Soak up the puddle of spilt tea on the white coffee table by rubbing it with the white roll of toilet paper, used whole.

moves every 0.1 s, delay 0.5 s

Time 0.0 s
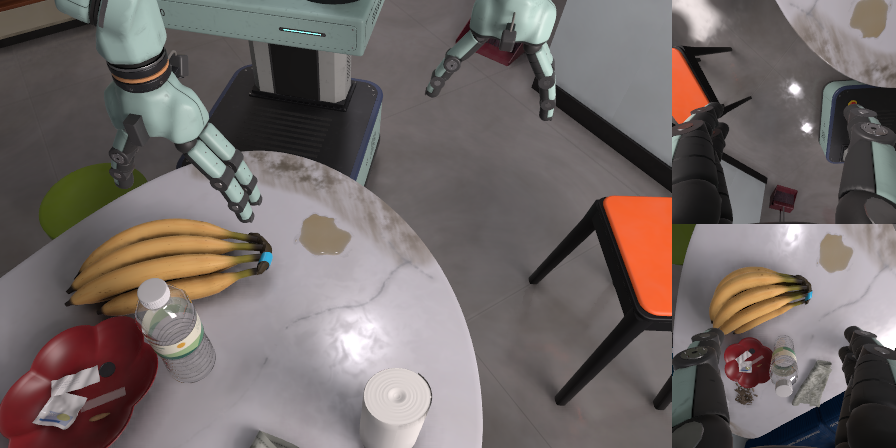C552 R448623359500600500597500475152t500408677i515590678m485590678e419531440 L561628415500600500403500524152t500592677i515409678m485409678e549491472

hold
L499500497t500496500i500504500m500504500
L497501493499501500500t500493500i500508500m500508500
L494502484498501501500t500490500i500510500m500510500
L491502475498502501500t500490500i500510500m500510500
L488503465497503501500t500491500i500510500m500510500
L484504457496503502500t500493500i500510500m500510500
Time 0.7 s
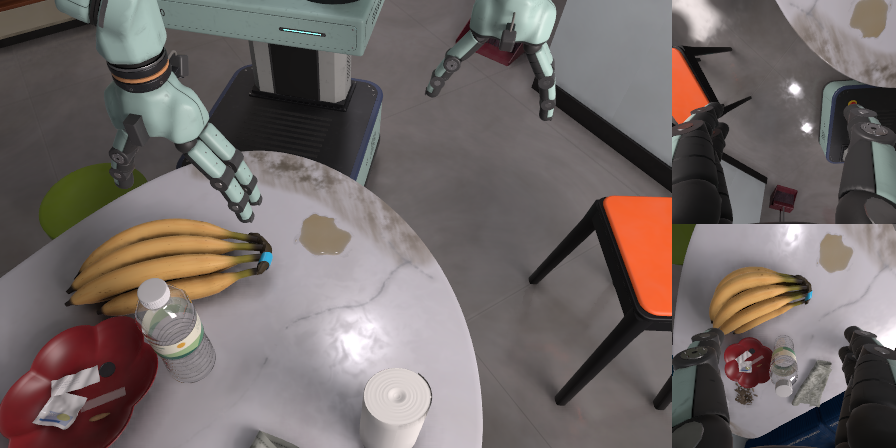C552 R448623359500600500597500475152t500408677i515590678m485590678e419531440 L561628415500600500403500524152t500592677i515410678m485410678e549491472

L483505453495503502500t500494500i500510500m500510500
L482506451494503502500t500494500i500510500m500510500
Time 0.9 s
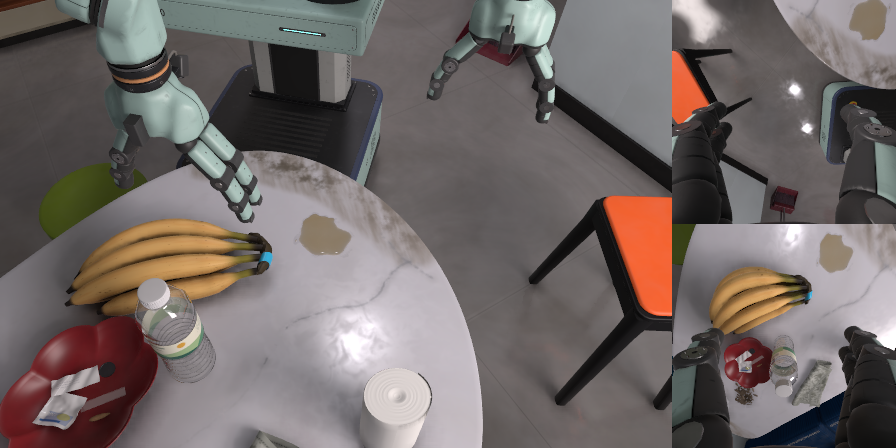C552 R448623359500600500597500475152t500408677i515590678m485590678e419531440 L560629413500600499403500525148t500586677i515416678m485416678e549492471

L482505450494504502500t500493500i500504500m500504500
L482505450495504502500t500493500i500504500m500504500
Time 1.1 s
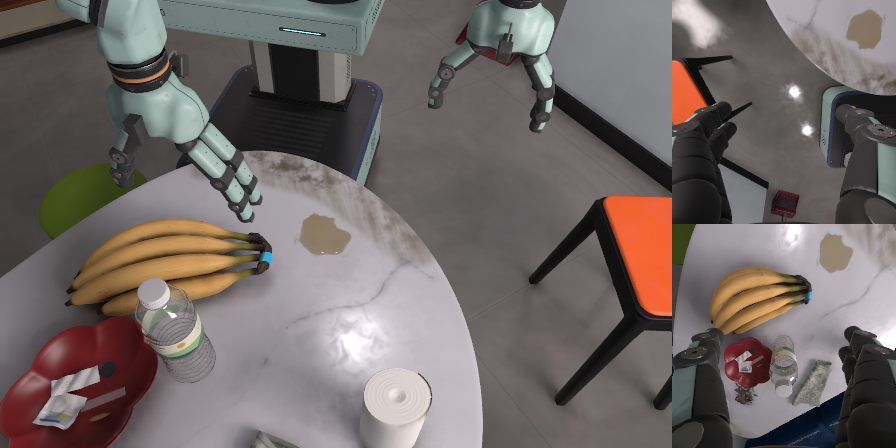C552 R448623359500600500597500475152t500408677i515590678m485590678e419531440 L558629407499600498404500527135t500580677i515422678m485422678e549493468

L482505451495504502500t500502500i500502500m500502500
L483505451494504502500t500495501i500509500m500509500
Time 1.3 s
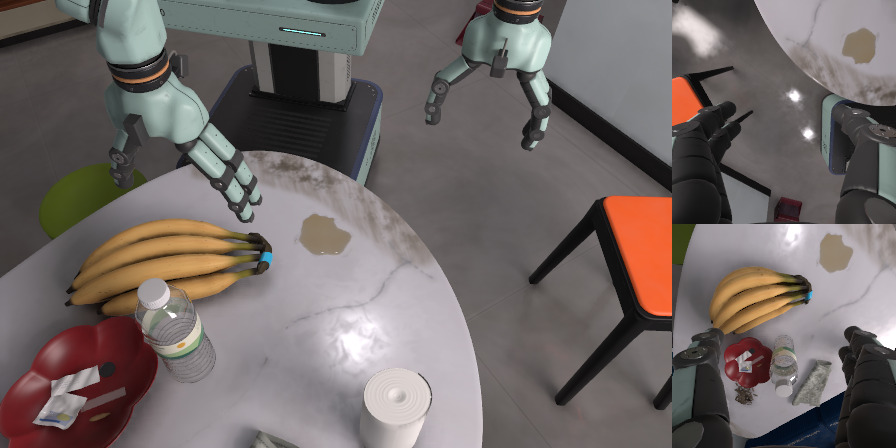C552 R448623359500600500597500475152t500408677i515590678m485590678e419530440 L554630397497600495404499529124t500575677i515428678m485428678e548495462

L483505451494503502500t500500499i500501500m500501500
L483506450494503502500t500496499
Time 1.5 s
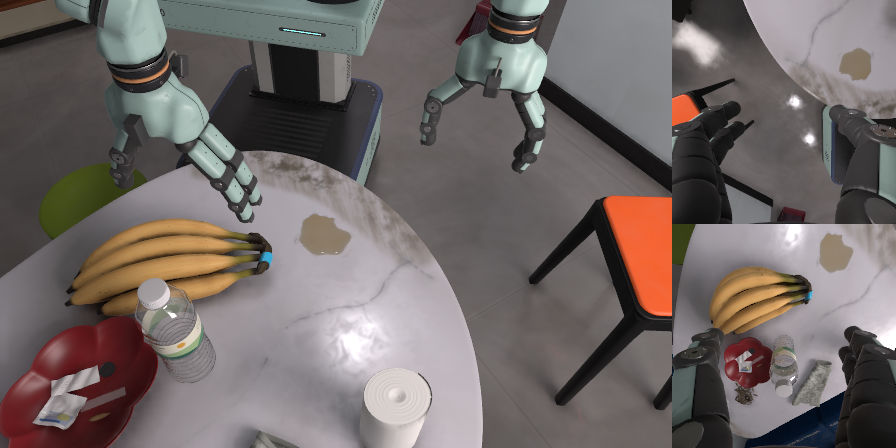C552 R448623359500600500597500475152t500408677i515590678m485590678e419530440 L551631387496600491405499531115t500571677i515434678m485434678e548497456

L482506450494504502500t500496500i500502500m500502500
L483505451494504502500t500498500i500499500m500499500
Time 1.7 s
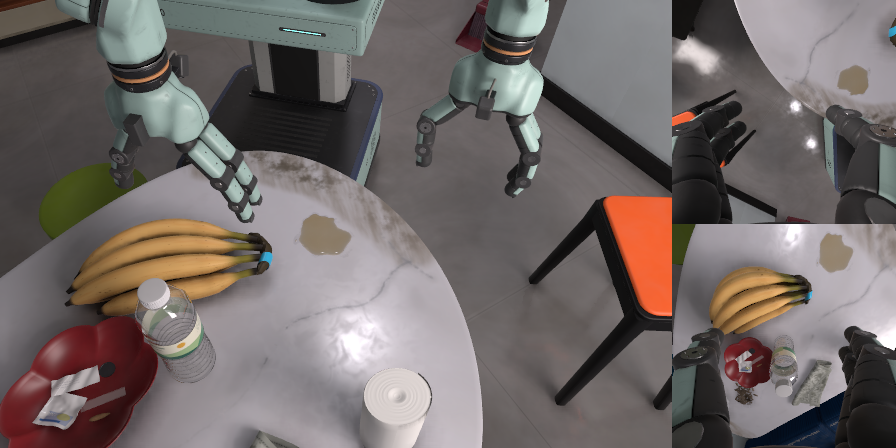C552 R448623359500600500597500475152t500408677i515590678m485590678e419530440 L547633376494599489406498534109t500567677i515435678m485435678e547500449

L483505451494503502500t500499500
L483505451494503502500e498526475
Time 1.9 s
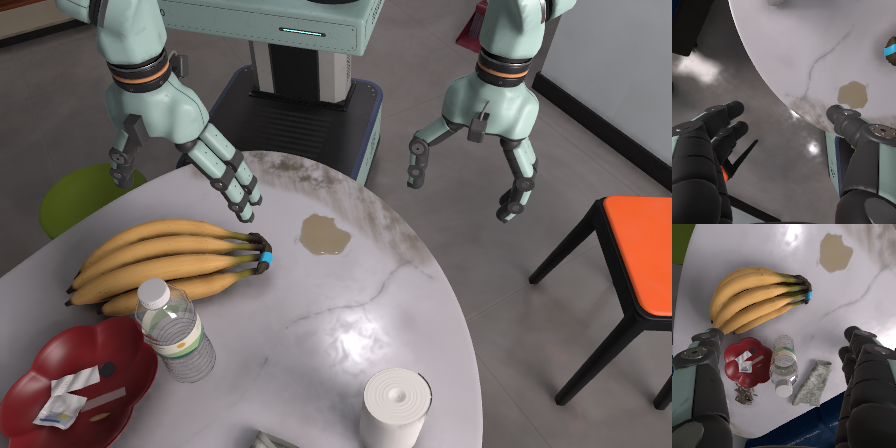C552 R448623359500600500597500475152t500408677i515590678m485590678e419530440 L542634363492598484407498537104t500566678i515440678m485440678e545506440

L482505451494504502500
L484505451494504502500
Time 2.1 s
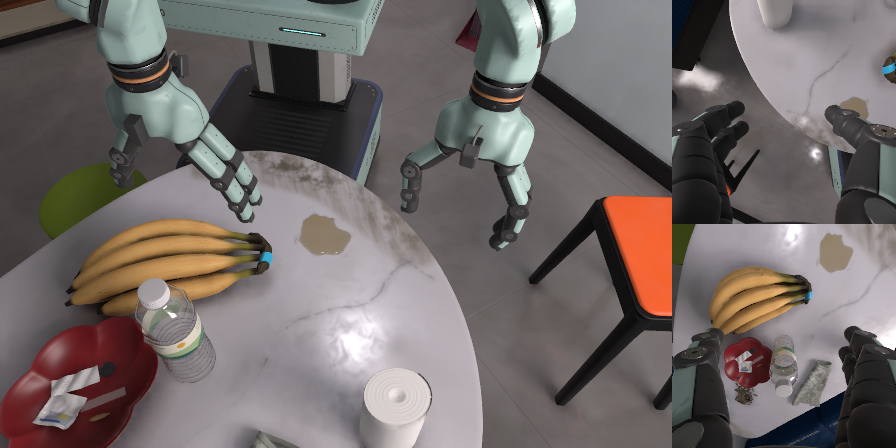C552 R448623359500600500597500475152t500408677i515590678m485590678e419530440 L539635355491598482408498539105t500566677i515438678m485438678e545508437

L485505455495503501500
L487504462495502501500
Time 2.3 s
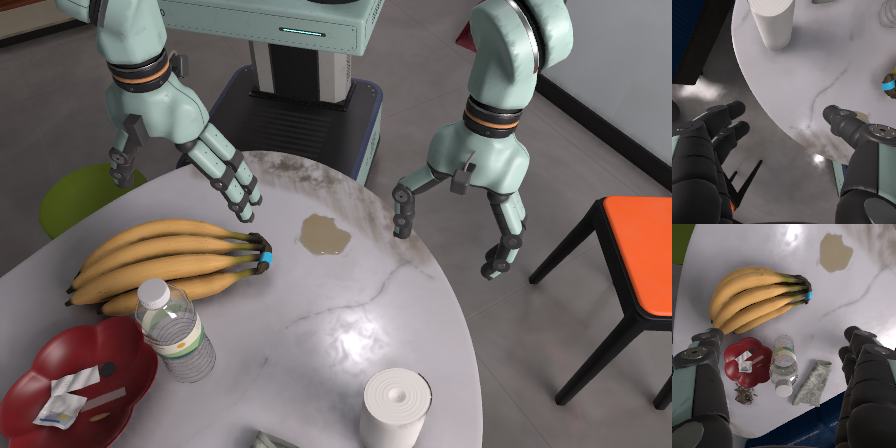C552 R448623359500600500597500475152t500408677i515590678m485590678e419530440 L536636344488597479409498542102t500564677i515439678m485439678e543513431

L490502472496502501500
L495501482
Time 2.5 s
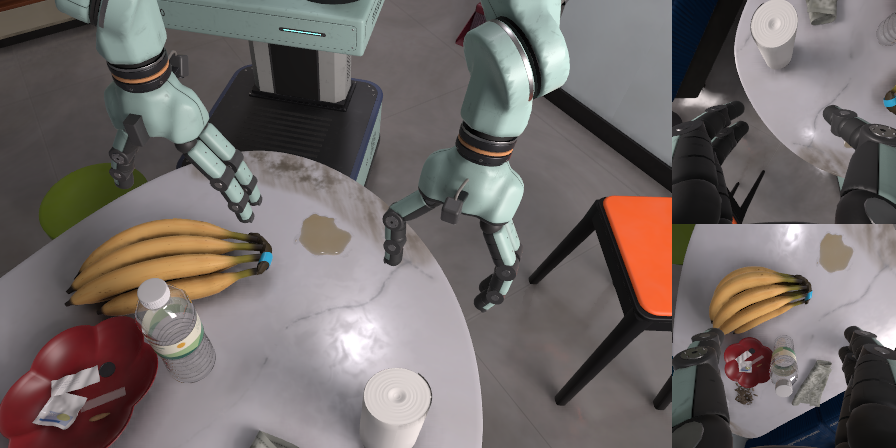C552 R448623359500600500597500475152t500408677i515590678m485590678e419530440 L532637334486596476410499544103t500564677i515438678m485438678e543519425

L498501491
L499500497498500500500
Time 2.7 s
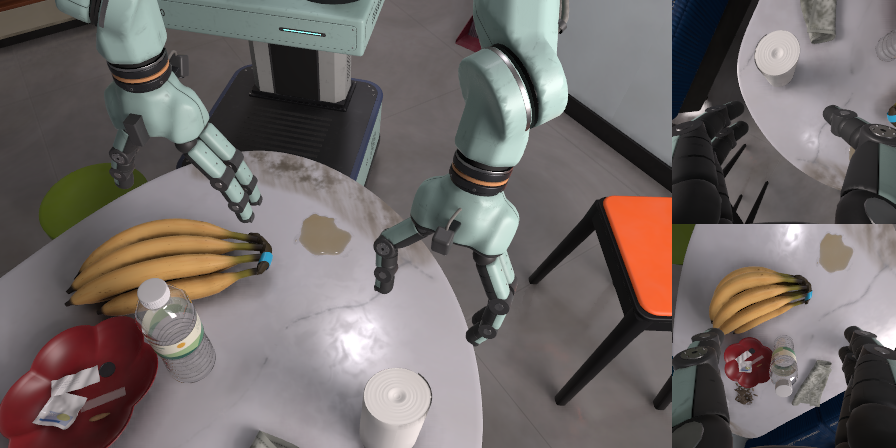C552 R448623359500600500597500475152t500408677i515590678m485590678e419530440 L528638323484595473412499547104t500564677i515438678m485438678e541525420

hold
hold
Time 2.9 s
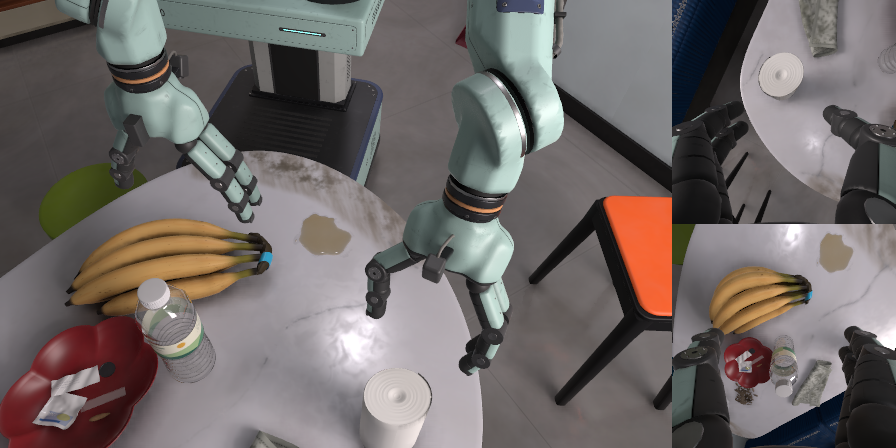C552 R448623359500600500597500475152t500408677i515590678m485590678e419530440 L525639315483594470413500549104t500564677i515438678m485438678e539533414

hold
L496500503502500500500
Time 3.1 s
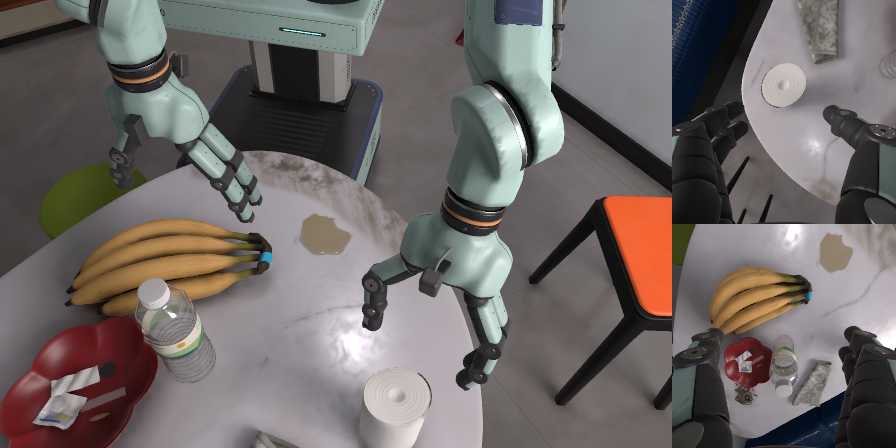C552 R448623359500600500597500475152t500408677i515590678m485590678e419530440 L525639312483594470413500549104t500564677i515438678m485438678e539534413

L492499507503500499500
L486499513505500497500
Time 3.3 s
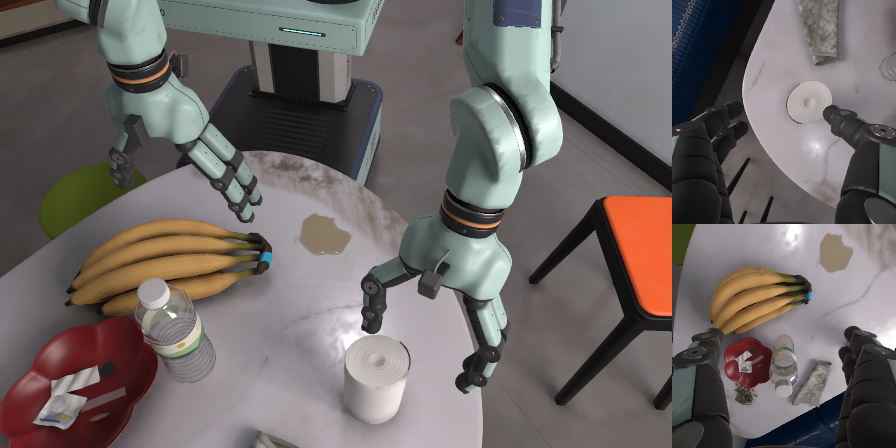C552 R448623359500600500597500475152t500408677i515590678m485590678e419531440 L524639312483593469413500549104t500564677i515438678m485438678e539534413

L482499517507500496500
L484500515506500496500
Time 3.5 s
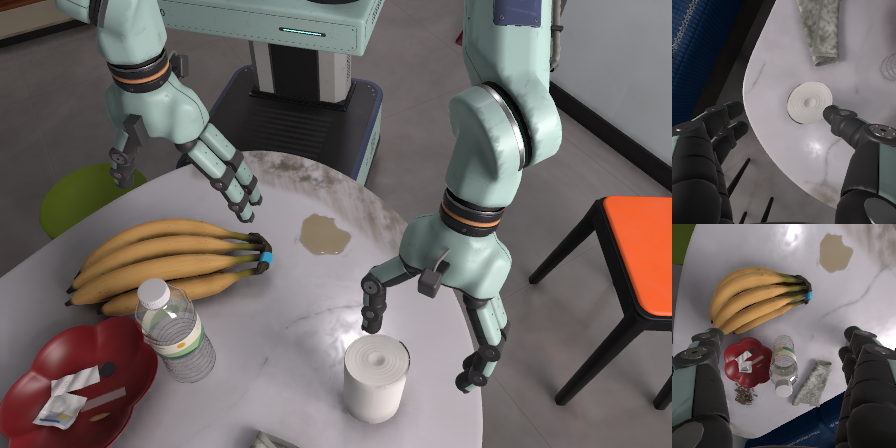C552 R448623359500600500597500475152t500408677i515590678m485590678e419531440 L524639312483593469413500549104t500564677i515438678m485438678e539534413

L489500510504500497500
L495499506
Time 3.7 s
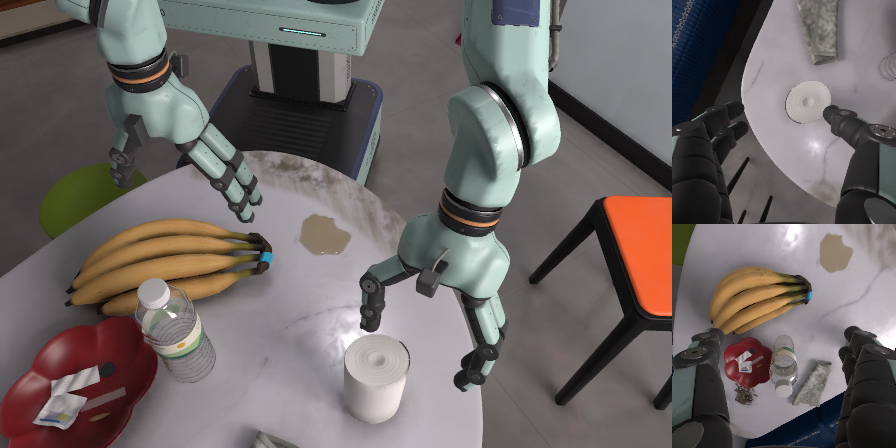C552 R448623359500600500597500475152t500408677i515590678m485590678e419531440 L523640313483594470413499549104t500564677i515438678m485438678e538534413

hold
hold
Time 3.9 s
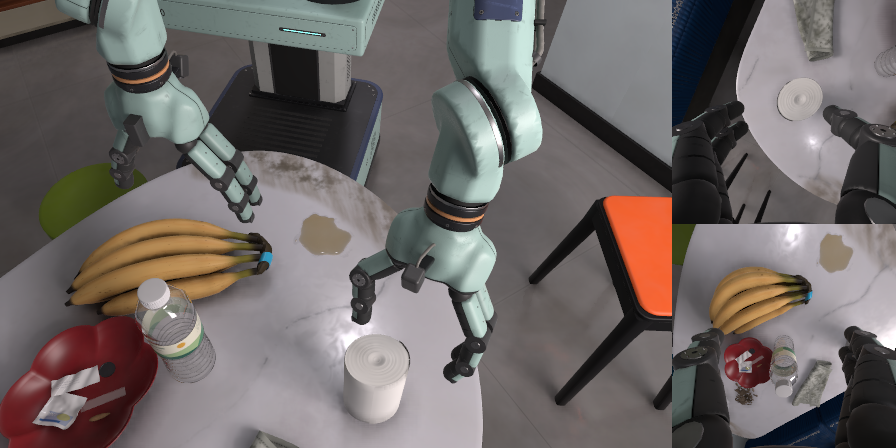C552 R448623359500600500597500475152t500408677i515590678m485590678e419531440 L519639317486596475413500549104t500564677i515438678m485438678e534532413

hold
L499505499t500501500i500499500m500499500
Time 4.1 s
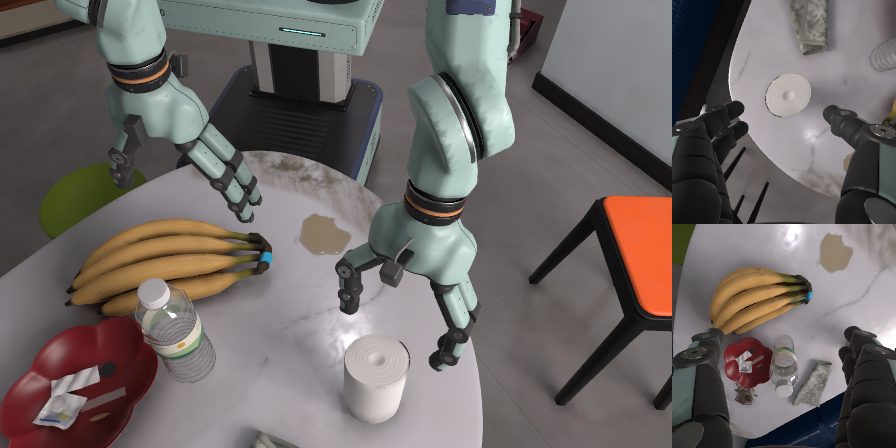C552 R448623359500600500597500475152t500408677i515590678m485590678e419531440 L517640319488597477413500549104t500564677i515438678m485438678e532531413

L499510498
L498519495
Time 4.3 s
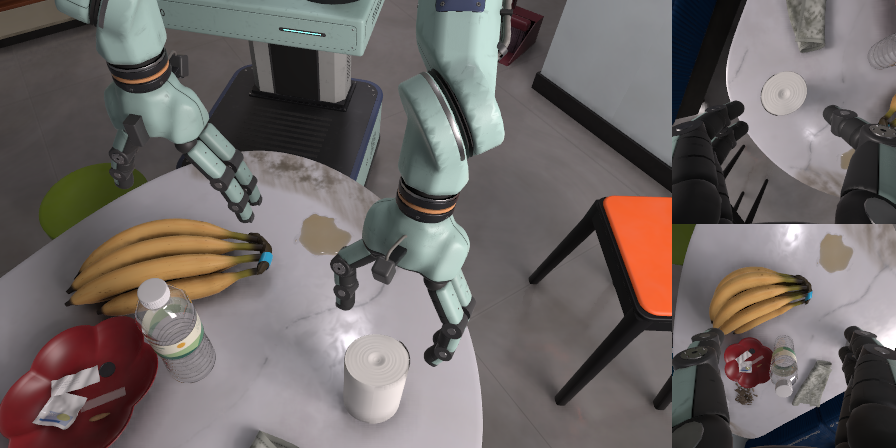C552 R448623359500600500597500475152t500408677i515590678m485590678e419531440 L516639320488597478413500549104t500564677i515438678m485438678e530530413

L497527493
L496535492
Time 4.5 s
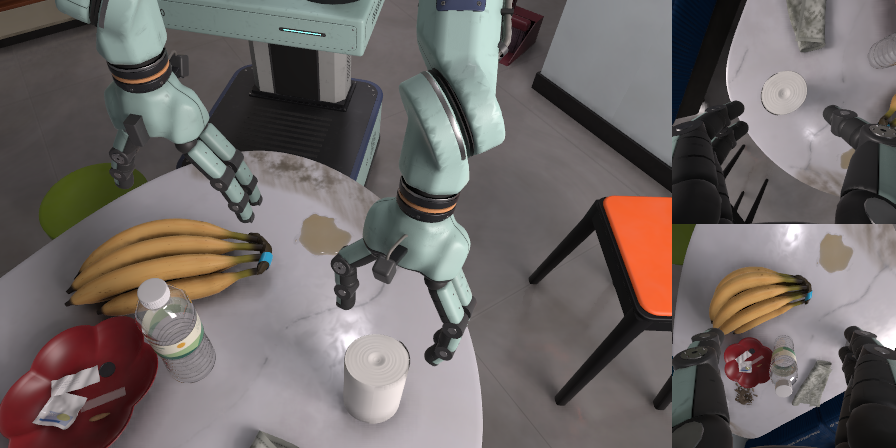C552 R448623359500600500597500475152t500408677i515590678m485590678e419531440 L516639320488597478413500549104t500564677i515438678m485438678e530530413

L496539492t500498500i500501500m500501500
L496538491500500500500t500494500i500504500m500504500
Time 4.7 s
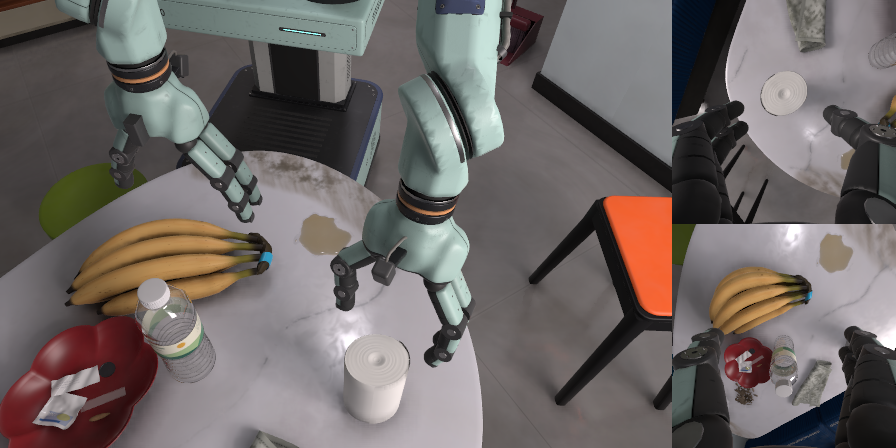C552 R448623359500600500597500475152t500408677i515590678m485590678e419531440 L516641320488597479413500549104t500564677i515438678m485438678e530531412

L495536492
L496529493i500504500m500504500
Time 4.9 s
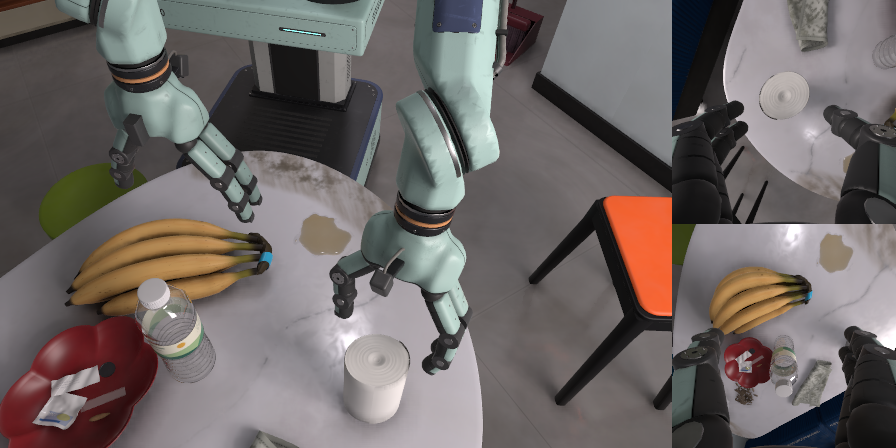C552 R448623359500600500597500475152t500408677i515590678m485590678e419531440 L516645319488597479413500549105t500565677i515437678m485437678e530533411

L497523495i500504500m500504500
L499515496t500499500i500504500m500504500
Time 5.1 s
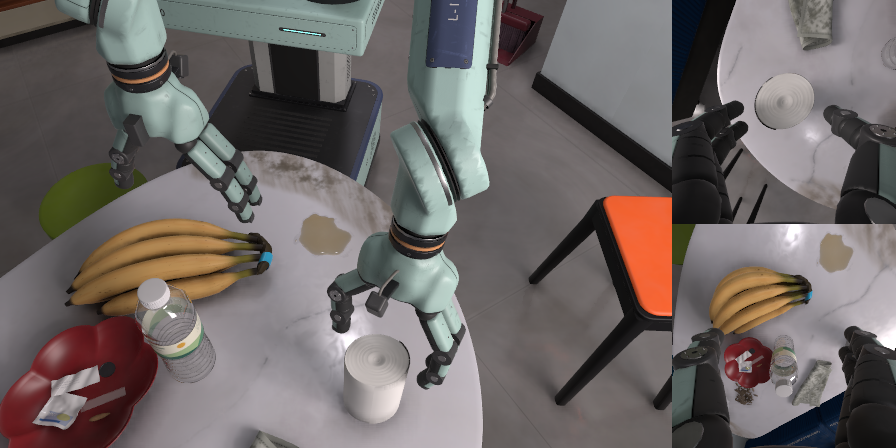C552 R448623359500600500597500475152t500408677i515590678m485590678e419530440 L515655316488597479413500549105t500564677i515437678m485437678e529541407

L499511498t500498500i500504500m500504500
L499505499t500497500i500504500m500504500
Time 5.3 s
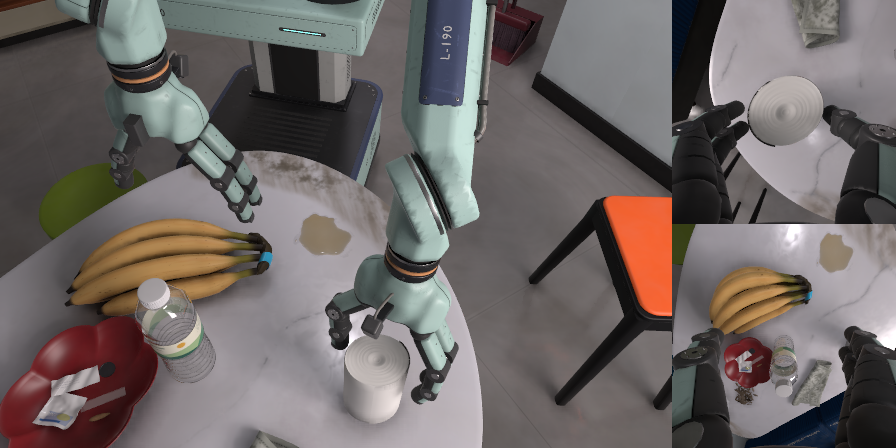C552 R448623359500600500597500475152t500408677i515590678m485590678e419530440 L514663315488597480413500549098t500560677i515440678m485440678e527548404

L499502500t500497500i500505500m500505500
Lt500497500
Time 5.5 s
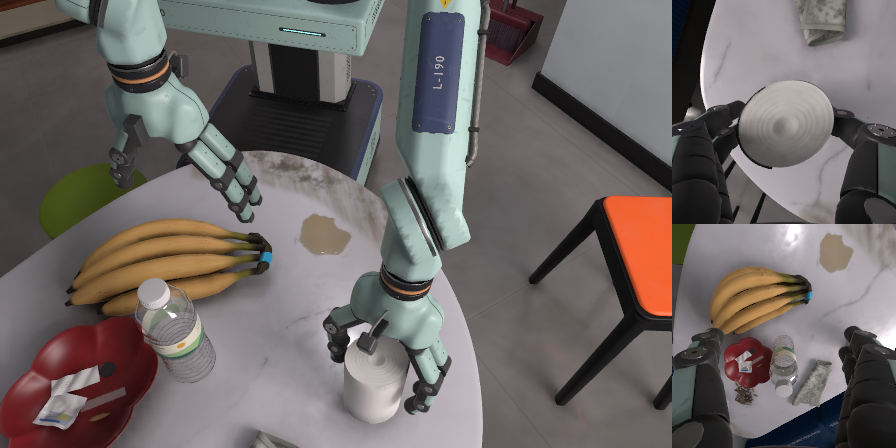C552 R448623359500600500597500475152t500408677i515590678m485590678e419530440 L513668313488597479413500549095t500559677i515442678m485442678e527553403

Lt500497500i500505500m500505500
Lt500496500i500505500m500505500
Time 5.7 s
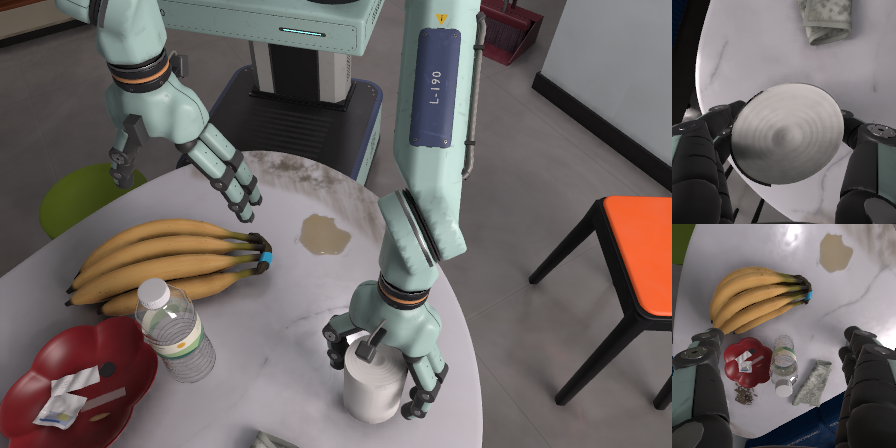C552 R448623359500600500597500475152t500408677i515590678m485590678e419531440 L513670313488597479413500549093t500559677i515444678m485444678e527554402

Lt500495500i500505500m500505500
Li500505500m500505500
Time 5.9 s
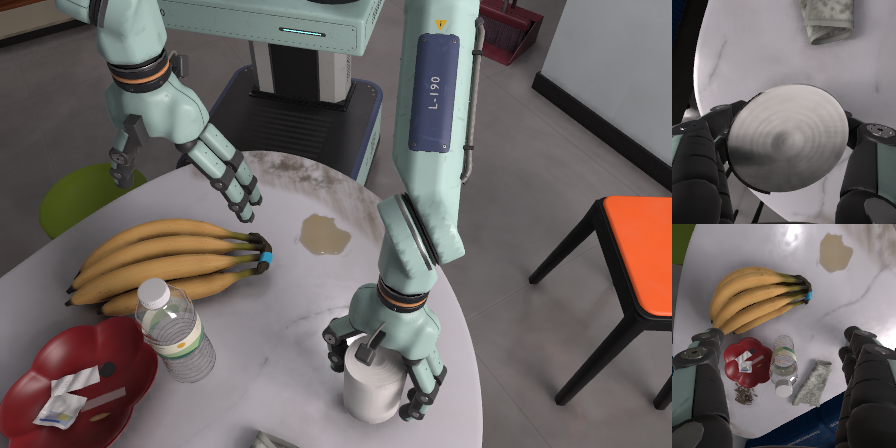C552 R448623359500600500597500475152t500408677i515590678m485590678e419531440 L513671313488597479413500549089t500557677i515446678m485446678e526555402

Lt500500499i500505500m500505500
Lt500501500i500505500m500500499
